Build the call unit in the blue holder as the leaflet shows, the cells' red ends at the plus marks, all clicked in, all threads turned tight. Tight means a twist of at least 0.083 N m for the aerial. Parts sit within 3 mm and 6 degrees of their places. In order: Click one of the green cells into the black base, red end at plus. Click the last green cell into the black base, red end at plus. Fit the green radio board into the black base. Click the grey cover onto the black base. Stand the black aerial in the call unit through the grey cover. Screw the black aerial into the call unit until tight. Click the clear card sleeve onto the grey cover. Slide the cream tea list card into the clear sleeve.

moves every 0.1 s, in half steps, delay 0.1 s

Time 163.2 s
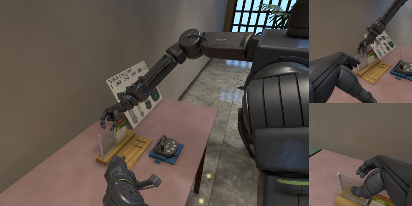C528 R451617420475582448410500543028t513519605i520560606m505560606r491534555l482533550e540536452 L482609353523578558558536427081t513510603i518411604m503411605r489410602l476412586e546599273

R500512491
hold
hold
R502502499
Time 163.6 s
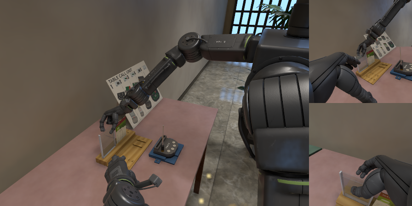C528 R450619418475582449410500543028t513519605i520560606m505560606r491534555l482533550e539539451 L482609353523578558558536427081t513510603i518411604m503411605r489410602l476412586e546599273

hold
hold
Rt500505500i500494500m500494500
hold
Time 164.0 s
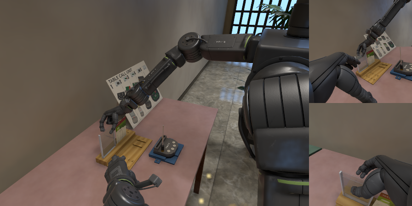C528 R450619418475582449410499543028t513519605i520560606m505560606r491534555l482533550e539540451 L482609353523578558558536427081t513510603i518411604m503411605r489410602l476412586e546599273

Rt500505500i500494500m500494500
Rt500505500i500493499m500493499
Ri500494500m500494500
Rt500504500i500494500m500494500
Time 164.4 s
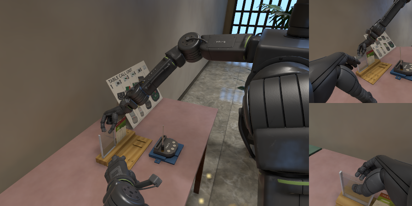C528 R450619418475582449410499543014t513525605i520551605m505552606r491534555l482533550e539539451 L482609353523578558558536427081t513510603i518411604m503411605r489410602l476412586e546599273

Rt500505500i500495500m500495500
Rt499505500i500495500m500494500
Rt499505500i500499499m500499499
Rt500502499i500498499m500498499
